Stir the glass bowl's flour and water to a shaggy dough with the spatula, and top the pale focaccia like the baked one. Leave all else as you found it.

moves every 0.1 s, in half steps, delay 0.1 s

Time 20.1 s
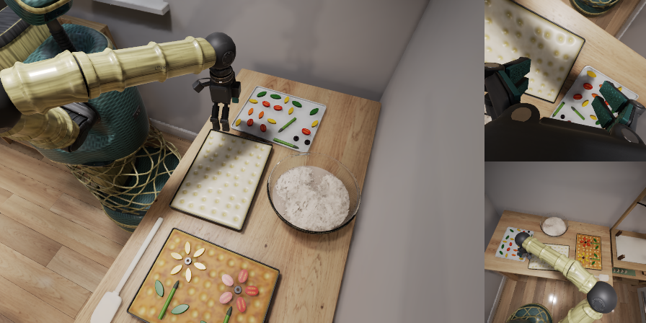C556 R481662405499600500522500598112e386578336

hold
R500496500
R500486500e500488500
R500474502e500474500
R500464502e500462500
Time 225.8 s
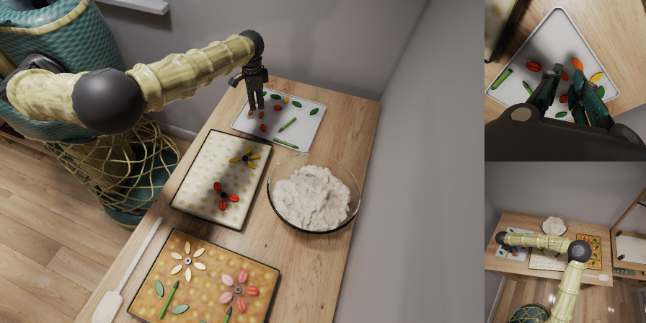C556 R506680440509600500498500600022e442581346

R509514562500548500500e533490570
R507514548500538500500
R504508530502524500500
R502504512502510500500
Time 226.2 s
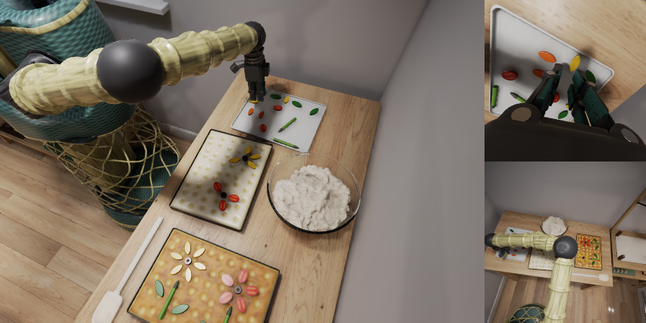C556 R507683452508600497529500596022e446580357

R500500504
hold
hold
hold
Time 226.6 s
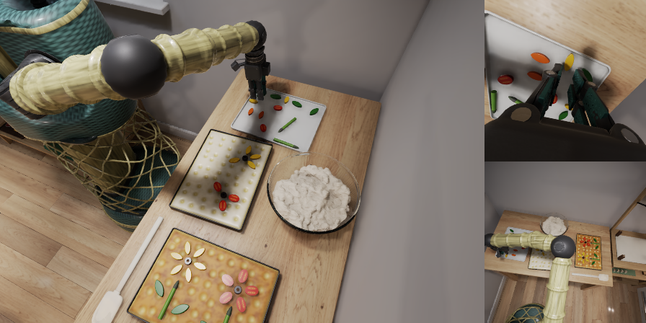C556 R508683453508600497533500594022e447580359

hold
R498502500500500500505
R498512500500504500500
R498524500500506500500
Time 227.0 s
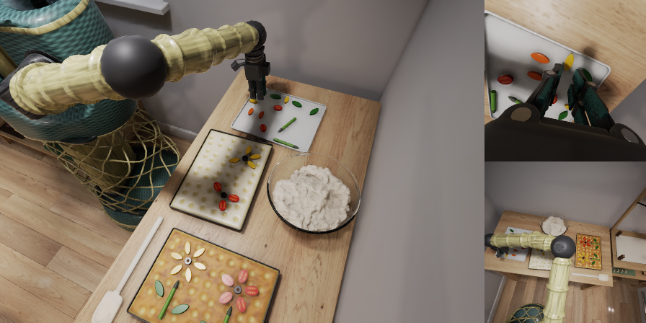C556 R508683453508600498533500594022e447580359

R498530502500506500500e508512506
R498530500e510516504
R498528500e508514502
R500522500e506510504
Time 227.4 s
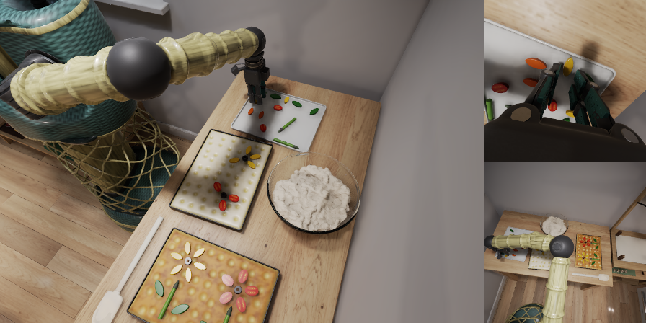C556 R507690453508600497537500593027e449583360

R500512500e504506502
Re502504500
R498502500
hold
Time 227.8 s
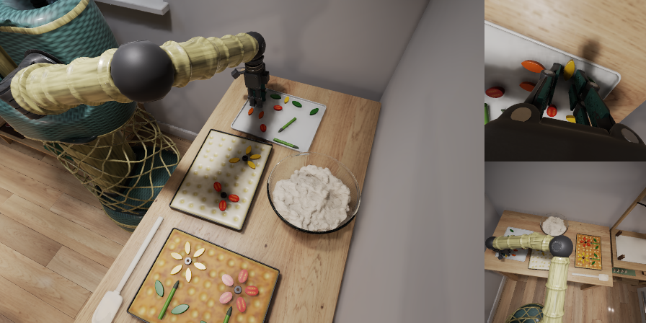C556 R507692453508600497536500593027e450583360

hold
R500500502500500500487
hold
hold
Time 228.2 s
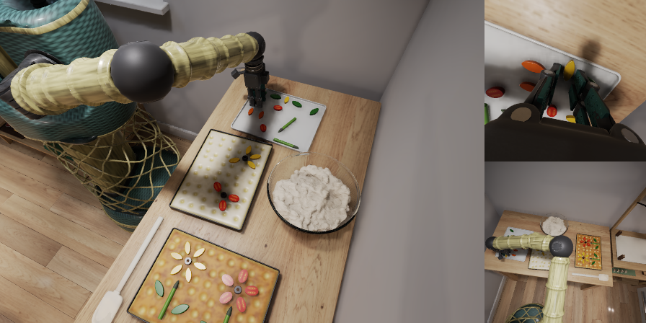C556 R507692454508600497536500593018e450583360

hold
hold
R498486500
R498468500
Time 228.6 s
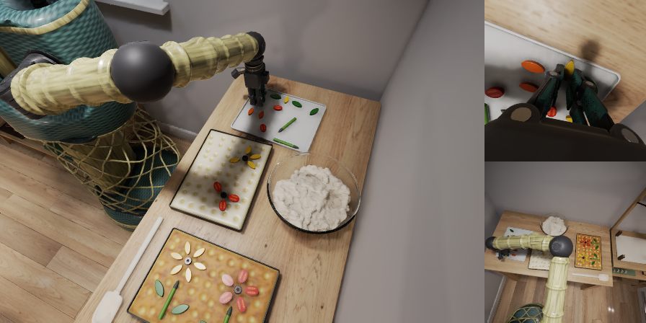C556 R507692454508600497536500593016e449583360

R498450492500490500500e484480484
R494442482498476500500e478484468
R490456468498462500500e474494454
R486478460500450500500e475508446
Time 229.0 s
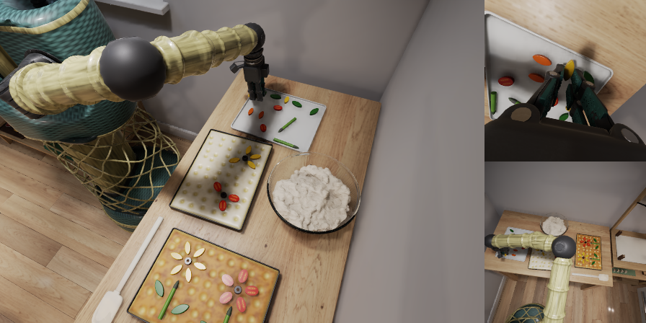C556 R506682451509600498524500597016e445579354

R486492456500446500500e475516440
R486494456500444500500e475518440
R484496456500442500500e473520442
R484496456500444500500e473522444
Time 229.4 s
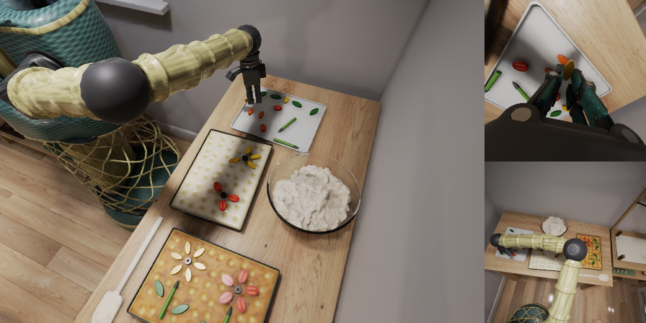C556 R503679441509600502483500598016e439583340

R484496454498444500500e473522446
R486496456498444500500e473522450
R486498456500444502500e473524452
R484500456500444502500e471524452
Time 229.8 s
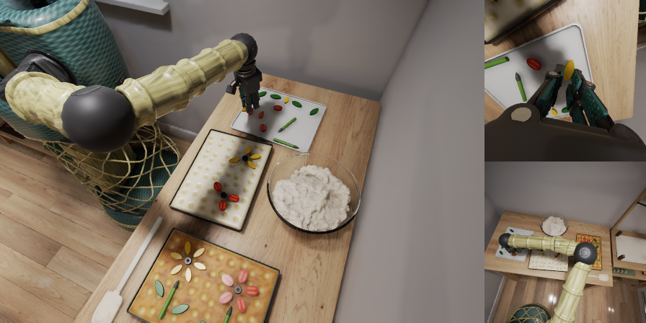C556 R499679431508600505443500582016e433588329

R484500456500442500500e472524454
R484500456498442500500e472522458
R486500456498444500500e472522460
R484502456500444500500e472524462
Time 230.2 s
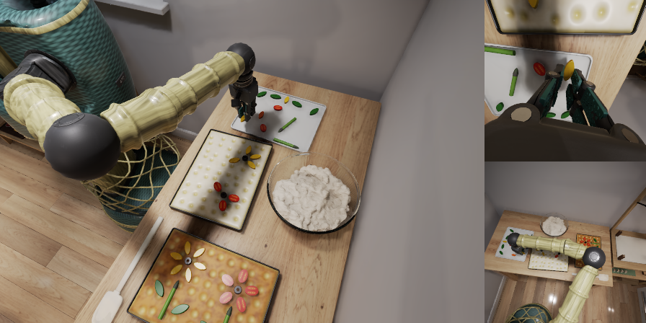C556 R496679422505600508416500555016e428592321

R484502456500444500500e472524462
R484502456500442500500e472524464
R486502456498442500500e474522468
R486504456498444500500e474520470
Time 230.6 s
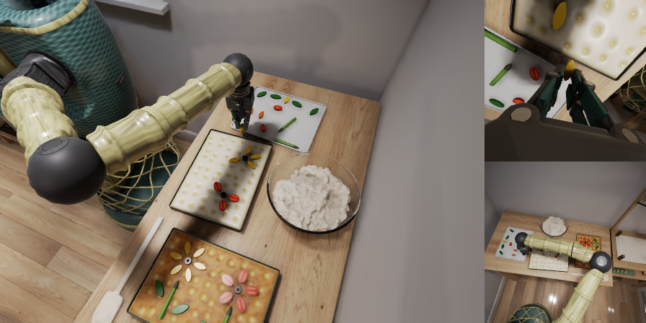C556 R492679411501600510400500509016e420599311

R484506456500444500500e474520472
R484506454500442500500e472520472
R484506456498442500500e474520474
R484506458498444500500e474516476
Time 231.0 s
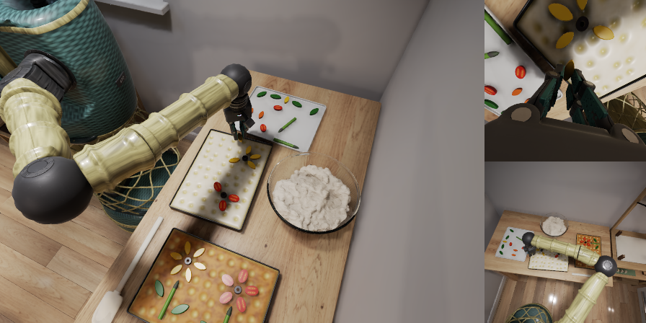C556 R489680401497600509406501466016e414603304

R486506462498452502500e478514480
R490504470500462502500
R494504482500476500500
hold
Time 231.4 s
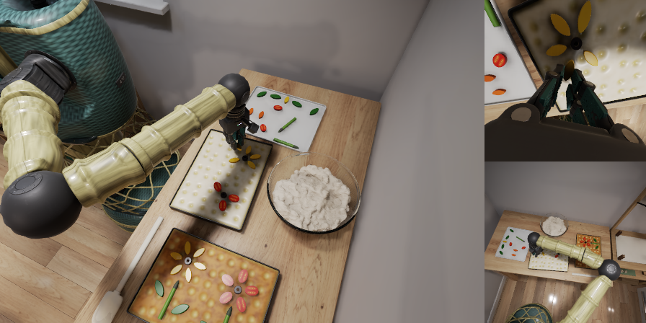C556 R486682393494600508423500437016e410606301

hold
hold
hold
hold
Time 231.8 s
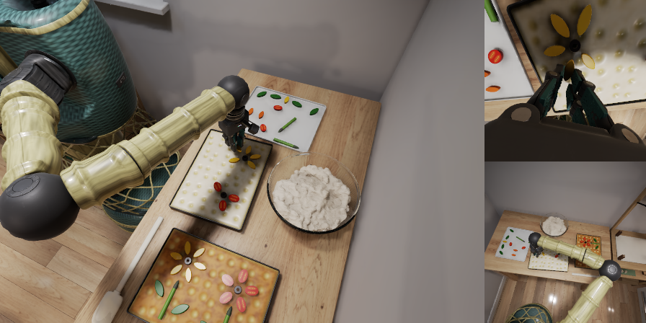C556 R486682393494600507424500435016e410606301

hold
R500510502
R500522502
R500526500
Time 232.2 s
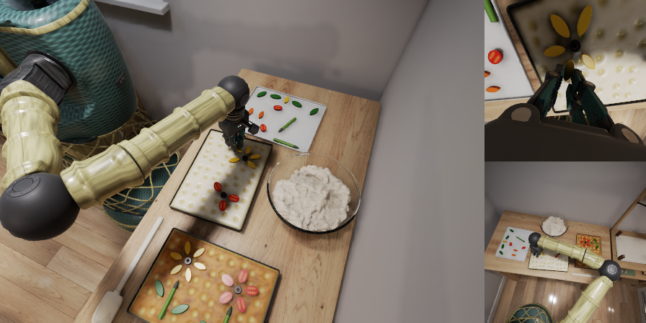C556 R486683393494600507424500436016e410606301

R500524500
R500514500
hold
hold
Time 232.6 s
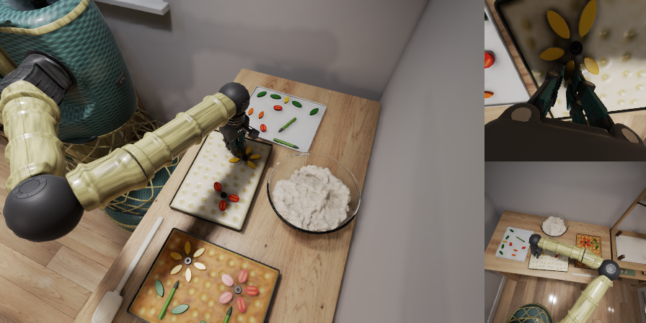C556 R486687393494600507424500436016e410607301

hold
hold
R500500502500500500506
hold
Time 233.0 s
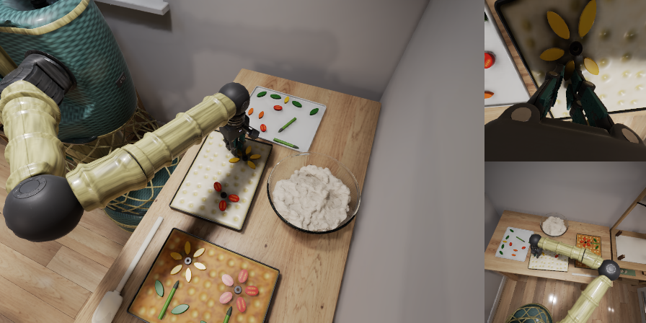C556 R486687393494600507424500436016e410607301

hold
hold
R500494500
R500478500e498496500
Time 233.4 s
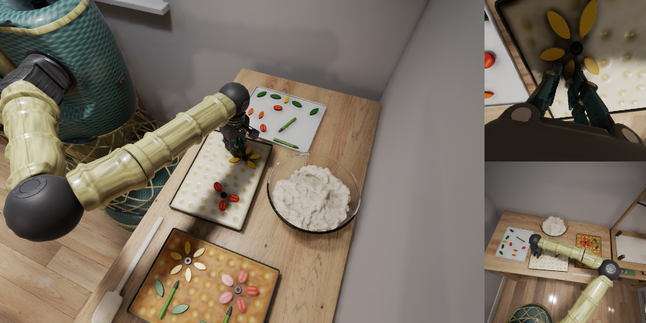C556 R486687393494600507424500436022e410607301

R506464506500506500500e502490504
R526462518498522500500e518484516
R546468530498538500500
R558482535498548498500
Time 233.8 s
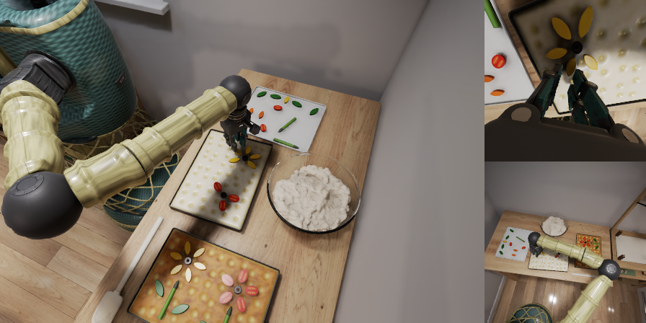C556 R490680395495600507417500445022e414604305

R562494537496554498500
R564498537496554498500e553484549
R564498539498554498500e551488549
R564498537498554500500e551490551
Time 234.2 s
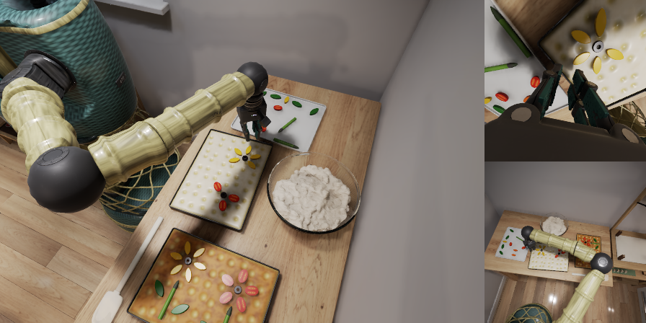C556 R504679404498600506402499482022e425600315

R562500537496554500500e549488553
R562502537496554498500e547486556
R564504537496554498500e547490558
R564506537498554500500e547494560
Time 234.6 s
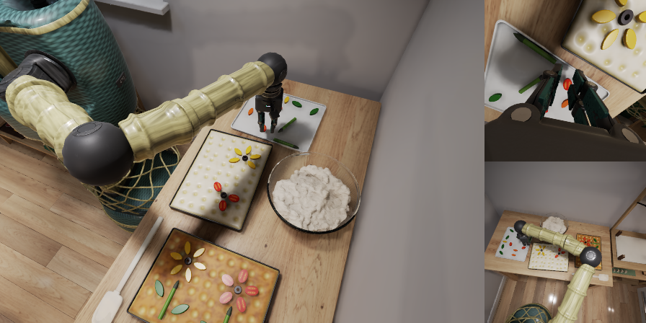C556 R518679412500600503403499523022e436597328

R562512539498554500500e547498564
R562516537496554500500e545502564
R558516535496550500500
R546514528498538500500
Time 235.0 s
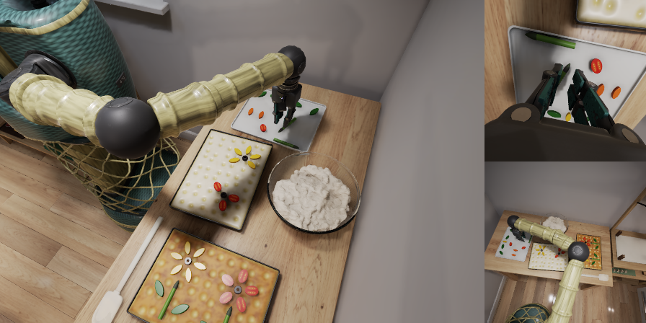C556 R532682420499600501420499561022e446598342

R530512518500526498500
R514506508500514498500
hold
hold
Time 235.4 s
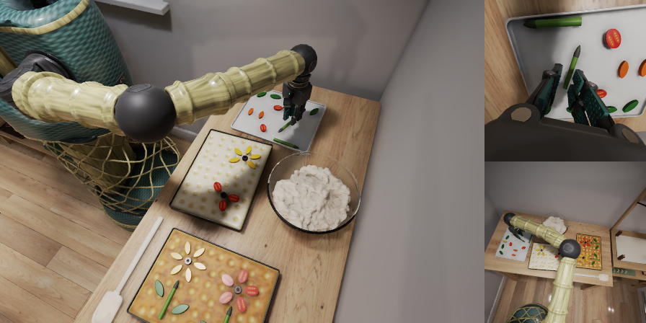C556 R538684423500600500432499573022e449598347

hold
hold
hold
R500498498
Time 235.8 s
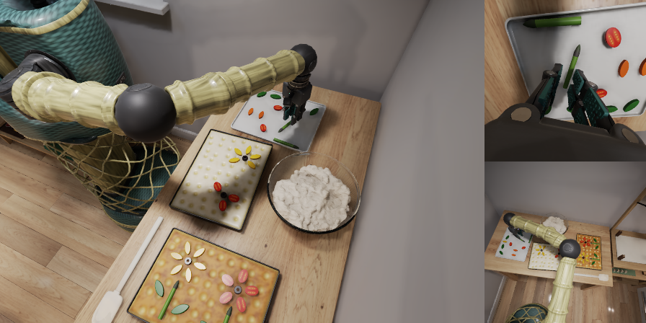C556 R538684423500600500432500573022e449598347

hold
hold
hold
hold
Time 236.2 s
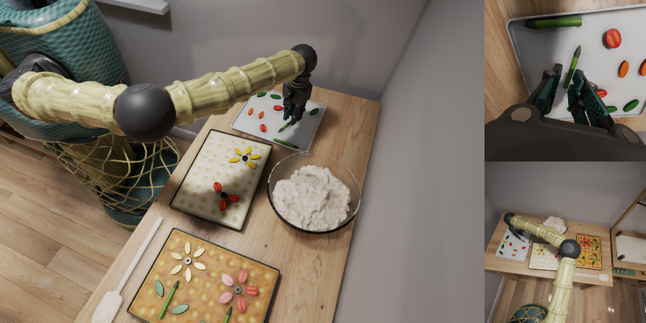C556 R538684423500600500432500573022e449598347

hold
hold
R490512500
R480522498e496510486
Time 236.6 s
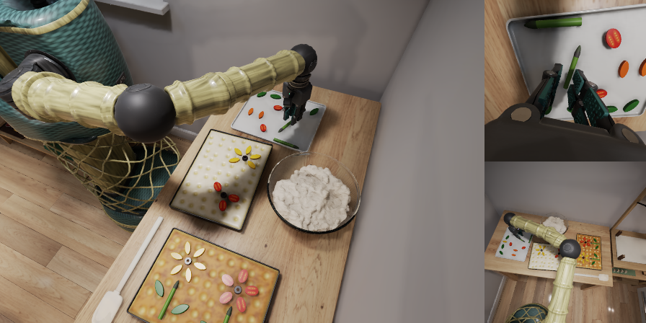C556 R538684423500600500432500573022e449598346

R482528496e498516486
R490530498
R494530500
R498526500
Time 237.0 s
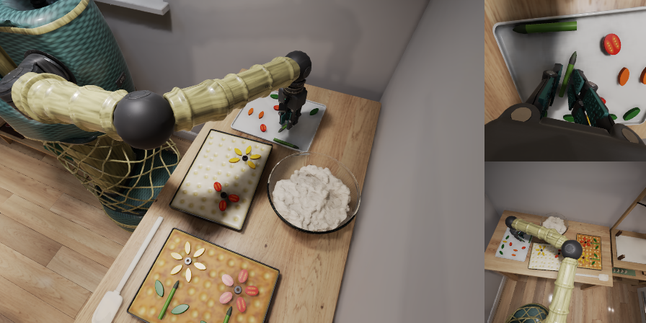C556 R534691422500600500432500573022e449601344

R500516500
hold
hold
hold
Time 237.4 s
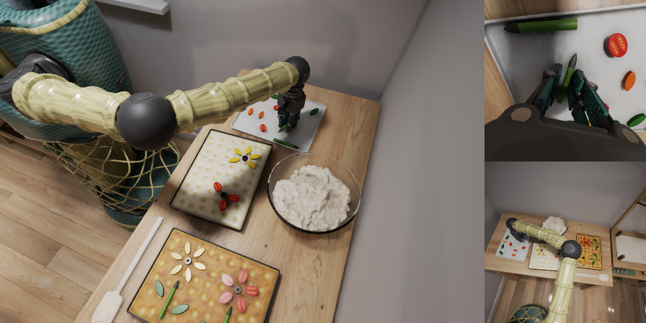C556 R534693422500600500432500573022e449601345

R500500500500500500487
hold
hold
hold
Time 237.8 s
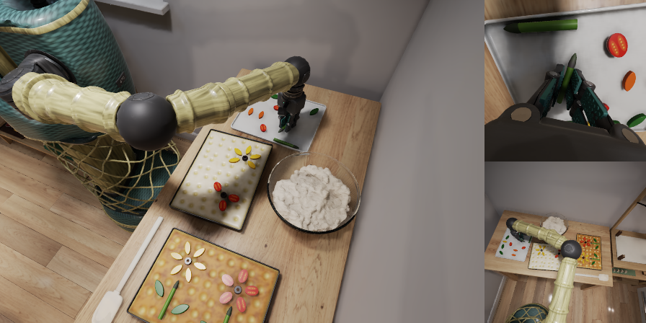C556 R534693422500600500432500573012e449601345

R500498500
R500482500
R498460500500498500500e492484496
R486444496500488500500e484478484
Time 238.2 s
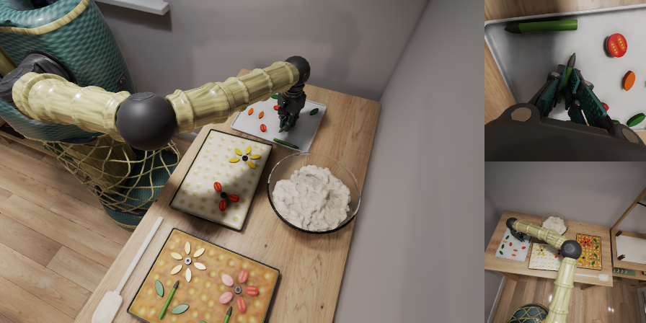C556 R534691422500600500432500573011e448599344

R472442486500474500500e474472472
R458456478500460500500e468480460
R444478473500448500500e463494448
R438492469500442500500e461502444
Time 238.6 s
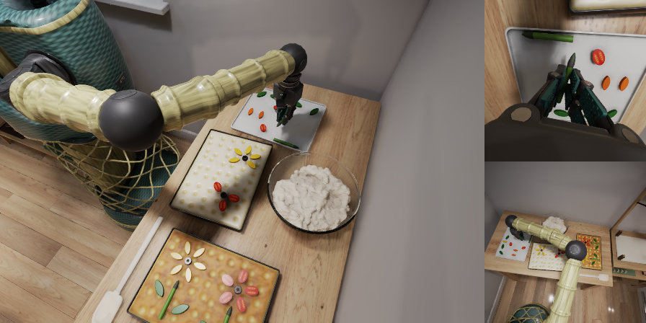C556 R527680419500600500416500555011e441596335

R438494469500442500500e459502446
R436494471498440502500e459504448
R438496471498442502500e459504450
R438500471500442502500e459510450
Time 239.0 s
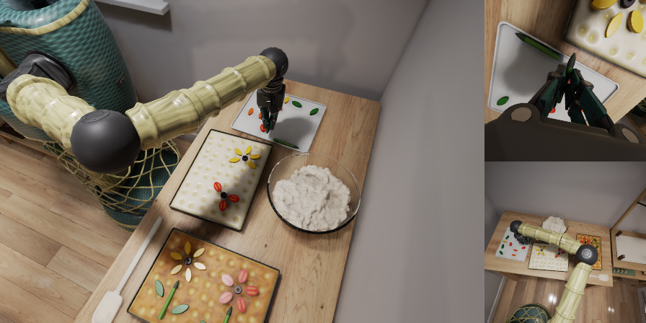C556 R515679413501600500402501518011e434596326

R438500469500442502500e457510450
R438500469500442502500e455510452
R438500471500442500500e454510454
R438502471500442500500e454510456
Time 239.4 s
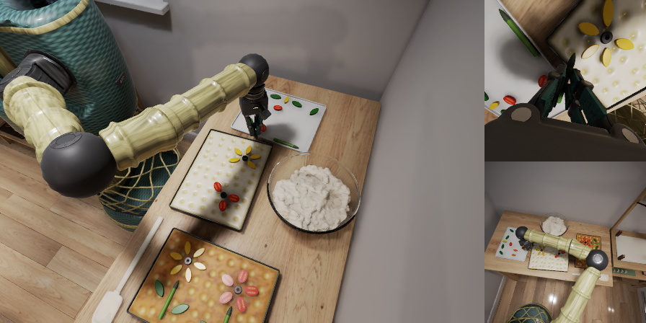C556 R499679405500600500405500469011e422598313

R438502471500442502500e456512458
R438506471498440502500e454514458
R438508471498442502500e454518460
R438508471500442502500e450516461
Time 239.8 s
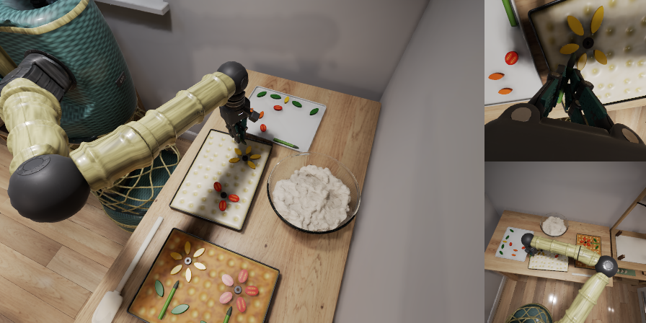C556 R487680399500600500425501434011e414600306

R440510471500444500500e450518463
R448510475500452500500e456518468
R460508480500462502500e466514476
R478504490500478502500
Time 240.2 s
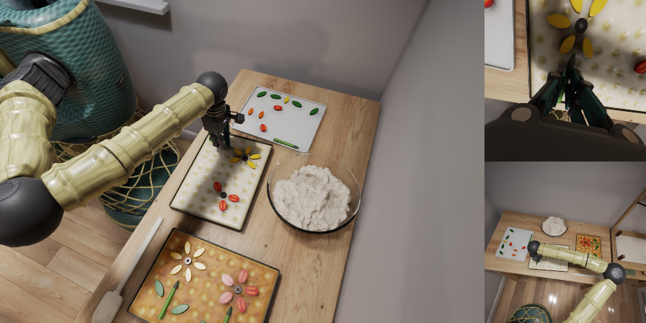C556 R473682392501600501461501408011e401605296

hold
hold
hold
hold
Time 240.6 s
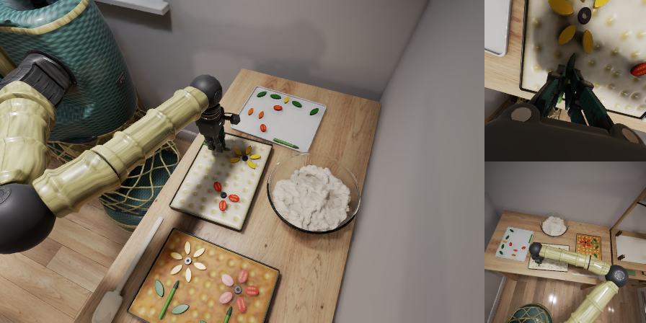C556 R471682391500600501467501406011e401605296

hold
hold
R500512502
R500524500
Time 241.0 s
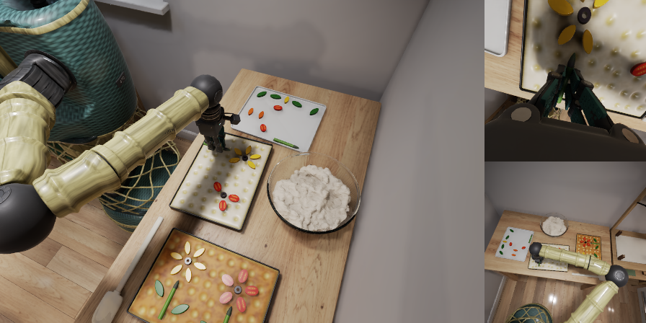C556 R471682391500600501466500406011e401606296

R500526500
R500522502
R500514502
hold
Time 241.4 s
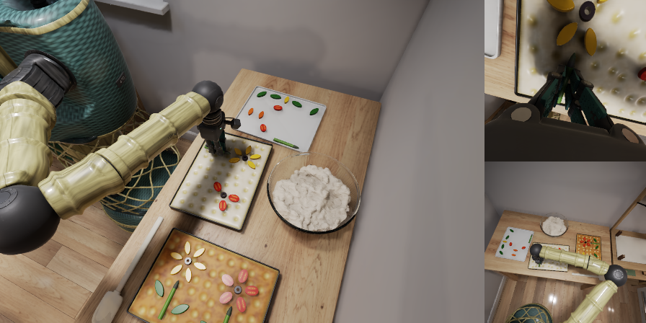C556 R471687391500600501466500406011e402607296

hold
hold
hold
hold
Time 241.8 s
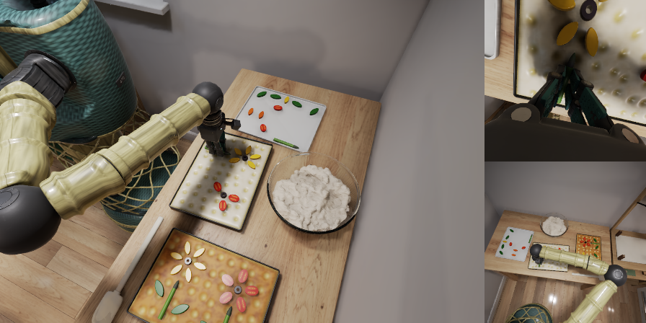C556 R471688391500600501466500406011e402607296

R500500500498500500506
hold
R500500502500500500500
hold
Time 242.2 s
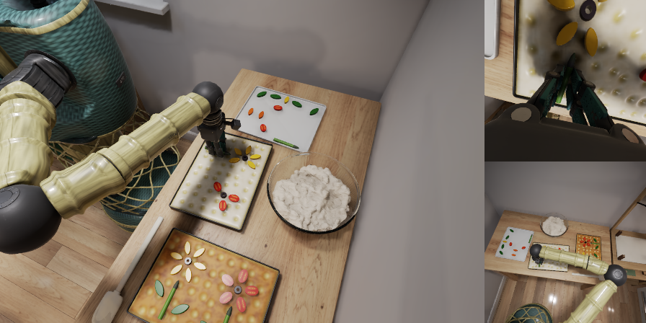C556 R471688391500600500466500406017e402607296

R500496500
R500480502e496498498
R502462508500498500500e500490502
R518460538500488504500e534482524
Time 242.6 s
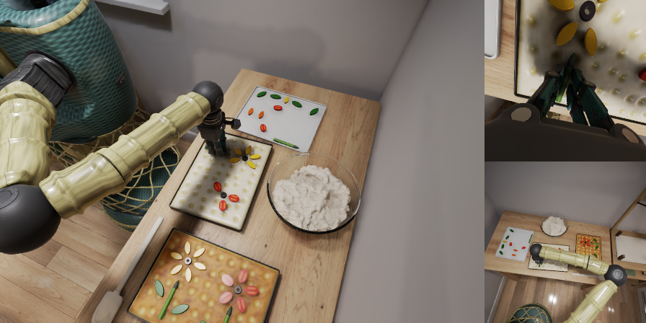C556 R472685391500600500466500406017e402606296

R537468572502476508500
R551480597502468510500
R555490609500464510500e609488587
R555496611500462510500e609502593
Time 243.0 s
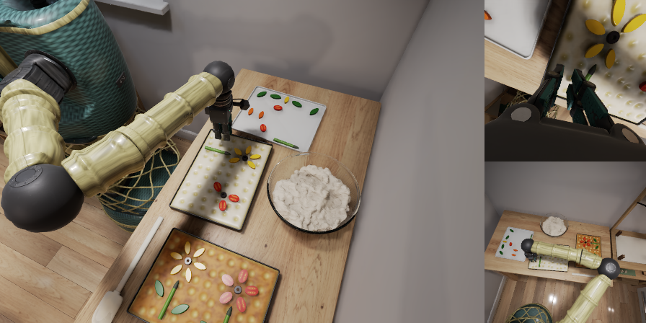C556 R480679408494600501485500401017e421601311

R555498609500464512500e601502597
R555498609500464512500e597502607
R555502611500462510500e591508613
R557506611498462510500e585512619
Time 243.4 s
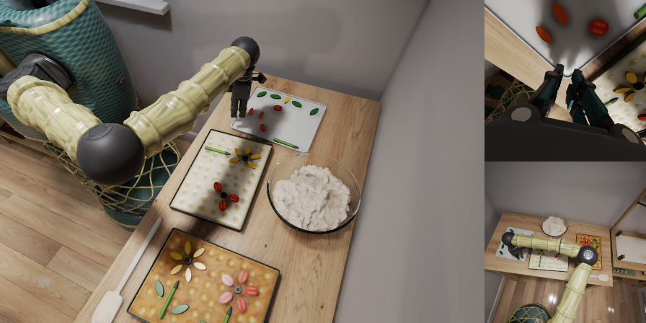C556 R492679432484599497514499401017e443602335

R555508607498464510500e577516621
R551512601498466508500e565520615
R545514590498470508500e553520607
R535512566498478506500e537516584
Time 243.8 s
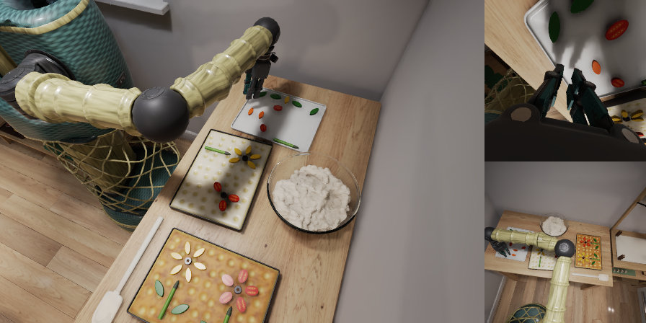C556 R503680453478597491537500407017e455605355

R524508542498484502500e523510556
R510504520
hold
hold
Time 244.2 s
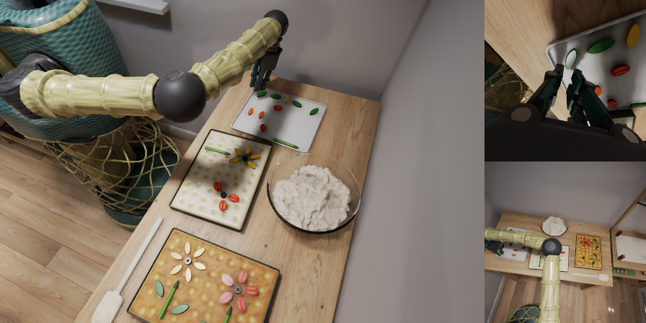C556 R508682464476596487549500413017e461608369

hold
R500500500
hold
R500500500
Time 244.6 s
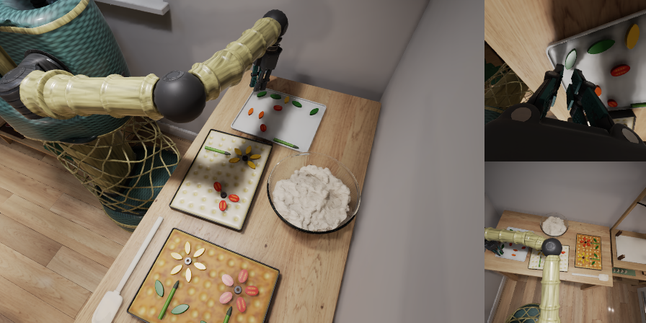C556 R508682464477596487549500413017e461608369

hold
R500502500500500500509
R504510502
R506522502
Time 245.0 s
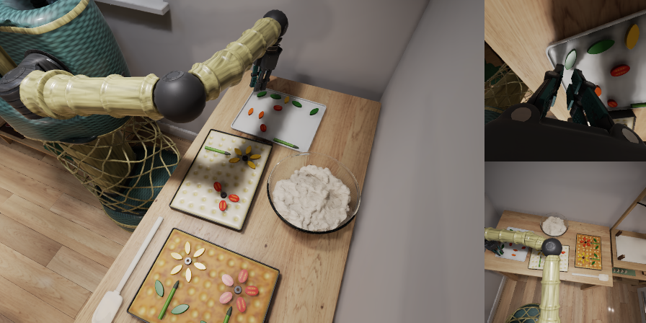C556 R508683464477596487549500413022e461608369

R506530502
R504530500
R500526500
R500524500e504518502
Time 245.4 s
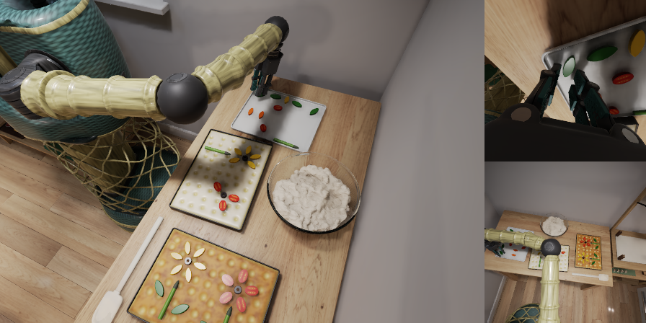C556 R509689464477596487549500413026e462611370

R500516500
hold
hold
hold
